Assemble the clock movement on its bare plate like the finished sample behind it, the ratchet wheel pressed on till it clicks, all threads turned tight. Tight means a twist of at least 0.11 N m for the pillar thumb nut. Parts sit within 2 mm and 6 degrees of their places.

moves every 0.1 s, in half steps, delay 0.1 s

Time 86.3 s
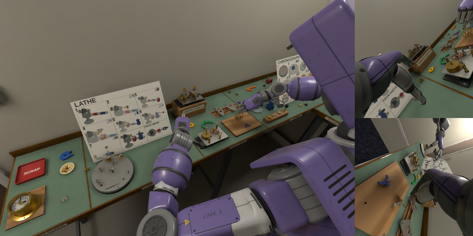C541 R595656443465583543417494445000t514539625i517555626m506543573r490541562e694596406 L512646394497589546493545411096t515512623i524395624m506394625r490460566e497613278

Rt501459500i505542499m500554549r500499503
Rt501465496m501554532r500499503
Rt501476495i505515496m502538510
Ri503509497m501518500
Ri502507498m500510500
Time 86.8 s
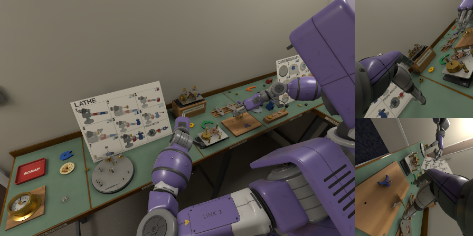C541 R595656443465583543417494445093t515491624i522599626m506598625r490540566e694596406 L512646394497589546493545411096t515512623i524395624m506394625r490460566e497613278

hold
hold
R498500500502514498500t500507502i500498501m500498500e496478504
R496500500504528496500t500513502i500491501m500492500
R494498499506532495500t500516501i500489501m500489500
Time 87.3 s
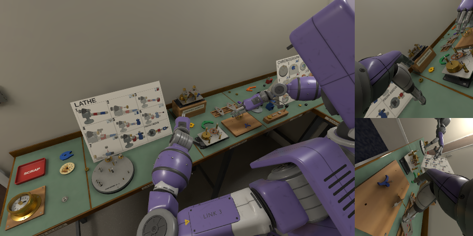C541 R595656443470583546413495451096t515491624i524604625m506605626r490540566e694594406 L512646395497589546493545411096t515512623i524395624m506394625r490460566e497613278

R494500497506530495500t500512500i500489500m500489500
R494498497504532498500t500509500i500490500m500489500e492488505
R494498499504534498500t500505500i500490500m500488500
R494498501506534497500t500505500i500501500m500500499
R492498501508540495500t500505500i500502500m500502500r500501499
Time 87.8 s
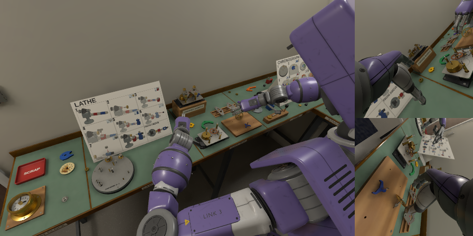C541 R594656442488582556402500478064t515508625i524586626m506587626r490540566e692590407 L512646394497589546493545411096t515512623i524395624m506394625r490460566e497613278

R490498501507552493500t500503500i500497500m500496500r500500501
R488496503509560493500i500497500m500495500r500500501e444526523
R486496501511562493500i500497500m500495500r500500501e426522527
R486498501511562493500t500499500i500502500m501500500e414522526
R488500503509562493500t500502500i500500499m500499500r500500499e406522523
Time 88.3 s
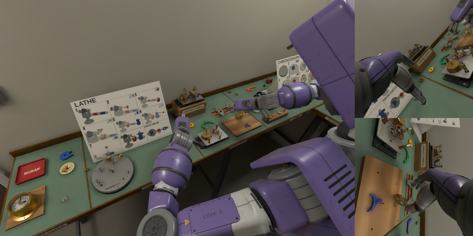C541 R593655443522577560404506528059t515511625i524585626m506585625r490540566e681598412 L512646394497589546493545411096t515512623i524395624m506394625r490460566e497613278

R488500503509562491500t500500499m500498500e401520517
R490500503509560491500t500501500i500496500e400518509
R490500505509560491500t500503500i500499500m500498500e402518503
R490502505509562491500t500499500i500497500r500500501e401520497
R494508505507554491500t500499500
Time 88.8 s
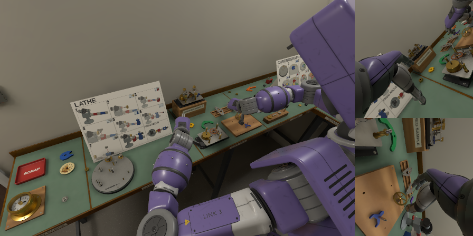C541 R591654444557570543436506576055t515513624i524584625m506583625r490540566e655603415 L512647394497589546493545411096t515512623i524395624m506394625r490460566e497613278

R499516506505540493500
R505524508504522496500
R509528505502508498500
R510526503
hold
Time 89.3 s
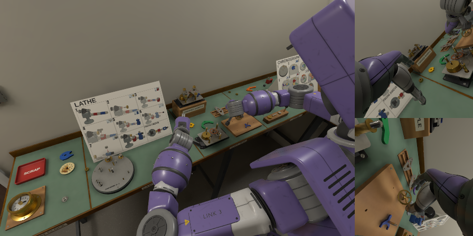C541 R593660444570566529458505590056t515512624i523582625m506582625r490540566e642608413 L512646394497589546493545411096t515512623i524395624m506394625r490460566e497613278

hold
hold
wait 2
R502512504500500496500
R505524506501502494500
R506524503
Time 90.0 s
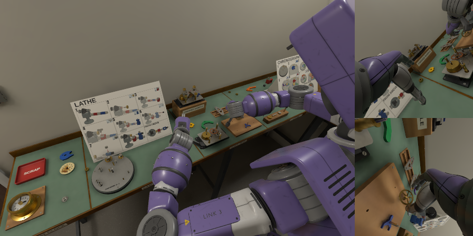C541 R593661445570565529458506590056t515512624i523582625m506582625r490540566e643609413 L512646394497589546493545411096t515512623i524395624m506394625r490460566e497613278

R508516503500500498500
R510512503
R510510503
R506506501
hold
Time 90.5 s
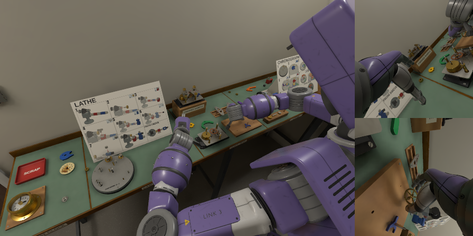C541 R596666446572563529458506591056t515512624i523582625m506582625r490540566e643612412 L512646394497589546493545411096t515512623i524395624m506394625r490460566e497613278

hold
Rt500503500i500497500m500497500
Rt500505500i500495500m500495500
Ri500495500m500495500
Rt501500500i500499500m500499500
Rt500502500i500499500m500499500r500500498
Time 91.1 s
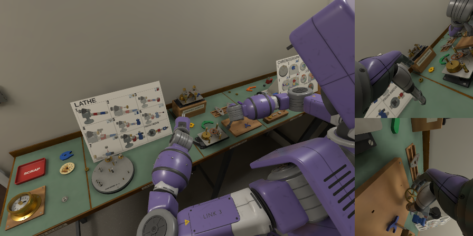C541 R596666446572564529458506591047t515515624i523578625m506578625r490540566e644612412 L512646394497589546493545411096t515512623i524395624m506394625r490460566e497613278

Rt500503500
Rr500500497
Ri500499500m500498500
Ri500498500r500501498
hold
Rt500503500
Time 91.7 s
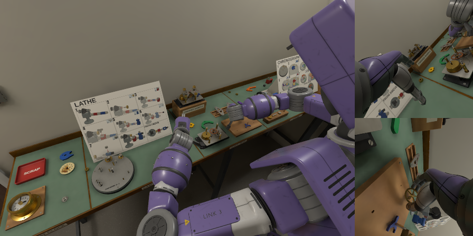C541 R596666446572564529458506591046t515516624i524577625m506577626r490541563e644612412 L512646394497589546493545411096t515512623i524395624m506394625r490460566e497613278

hold
R502502500
R502502502
R502502502
hold
R500496500
R500490500500500502500
R502484500495500512500
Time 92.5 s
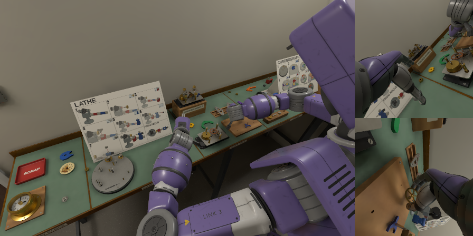C541 R596666446572563529458507591045t515517625i524577625m506577626r490541562e644612412 L512646394497589546493545411096t515512623i524395624m506394625r490460566e497613278

R506484501492500523500e541484508
R510486503491500529500e551484507
R511486505489500531500
R512488505487500531500
R512488505489500531500
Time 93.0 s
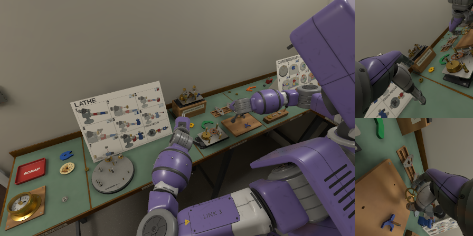C541 R597663446557579524457504590045t515517625i524577625m506577626r490541562e655609414 L512646394497589546493545411096t515512623i524395624m506394625r490460566e497613278

R512488505489500533500
R512490505489500531500
R514492505489500531500
R514494505489500531500
R514494505487500531500
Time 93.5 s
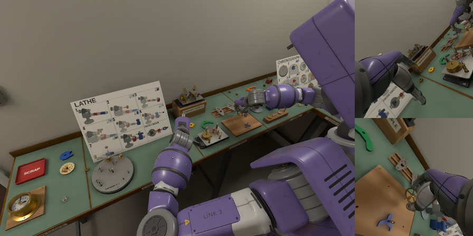C541 R600661447531594514456501590045t515517625i524577625m506577626r490541562e671608412 L512646394497589546493545411096t515512623i524395624m506394625r490460566e497613278

R514492505489500531500
R514494505489500533500e557490483
R512494505489500531500
R508496503492500519500
hold
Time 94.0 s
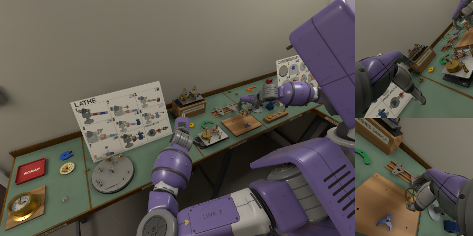C541 R602659448502600504456498590045t515517625i524577625m506577626r490541562e686606408 L512647394497589546493545411096t515512623i524395624m506394625r490460566e497613278

hold
hold
hold
R500472500500482500500t501502499i500498500
R500446500500462502500
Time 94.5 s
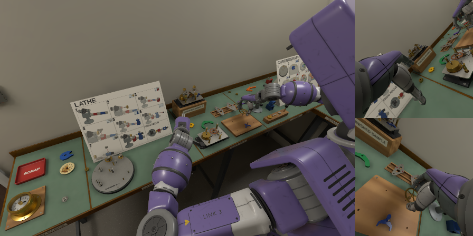C541 R602659448500600502455498589045t515517625i524577625m506577626r490541562e687606407 L512646394497589546493545411096t515512623i524395624m506394625r490460566e497613278

R496436496500450502500
R487446487500444502500
R468466475500438502500
R455486464500432502500
R448498459500432502500
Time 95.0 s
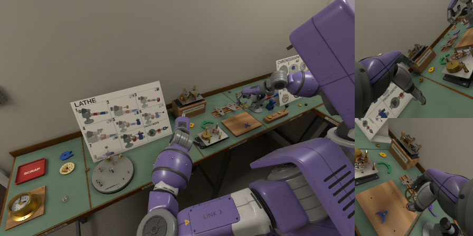C541 R598646444497600501417497556045t516517624i524577625m506577626r490541562e691600407 L512646394497589546493545411096t515512623i524395624m506394625r490460566e497613278

R446500457500430502500e461502518
R446500457498432502500e455504518
R444500457498430502500e446510519
R446502457500430502500e436514520
R446502457500430502500
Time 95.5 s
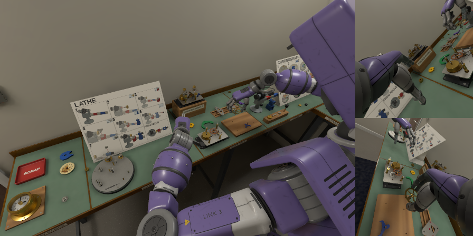C541 R583646432495600498400495494045t516517624i524577625m506577626r490541562e680601411 L512647394497589546493545411096t515512623i524395624m506394625r490460566e497613278

R446500457500432502500
R444500455500430502500
R444500455500430502500
R444500457500430502500
R446500457500432502500e391492496
